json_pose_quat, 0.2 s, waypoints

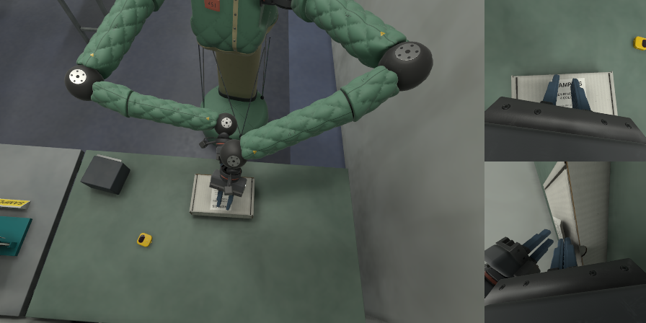R 773 137 71, 92 15 -37, -37 -6 -93, 0. L 865 165 92, 57 -6 -82, -11 -99 0, 23. Base. Camera 1051 250 922, -40 -6 -92, -21 98 2
{"right": {"position": [0.773, 0.137, 0.071], "rotation": [0.427, -0.632, 0.535, -0.364], "gripper": 0.000}, "left": {"position": [0.865, 0.165, 0.092], "rotation": [0.015, 0.953, -0.051, 0.299], "gripper": 0.023}, "base": [0.000, 0.000, 0.000]}

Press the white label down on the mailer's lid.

{"right": {"position": [0.773, 0.137, 0.069], "rotation": [0.426, -0.633, 0.535, -0.364]}, "left": {"position": [0.866, 0.156, 0.077]}, "base": [0.000, 0.000, -0.001]}
